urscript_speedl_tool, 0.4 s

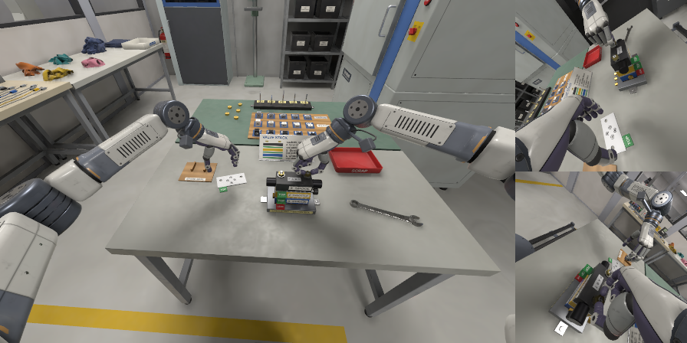R 152 409 429, 1 100 1, -100 1 -1, 5, tips 19 32 107, 18 60 108, 6 45 64, -10 43 57, -22 42 51. L -119 423 485, 0 100 0, -93 0 -37, 70, tips 15 -4 125, 21 -90 126, 4 -90 125, -12 -90 122, -27 -91 109. Base. Head -2 43. Camera 534, 0 68 73, 100 0 0

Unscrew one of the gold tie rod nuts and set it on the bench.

speedl(in_tool([0.002, 0.005, -0.002, -0.01, -0.02, -2.10]), a=5) # right
rq_move(255) # right
set_thumb([-0.002, 0.003, 0.000]) # right
set_index([-0.001, -0.003, -0.001]) # right
set_middle([0.000, 0.000, 0.000]) # right
set_ring([0.000, 0.000, 0.000]) # right
set_little([0.000, 0.000, 0.000]) # right
speedl(in_tool([0.000, 0.000, 0.000, 0.00, 0.00, 0.00]), a=5) # left
rq_move(68) # left
set_thumb([0.000, 0.000, 0.000]) # left
set_index([0.000, 0.000, 0.000]) # left
set_middle([0.000, 0.000, 0.000]) # left
set_ring([0.000, 0.000, 0.000]) # left
set_little([0.000, 0.000, 0.000]) # left
set_base([0.000, 0.000, 0.000])
set_head([0.00, 0.00])
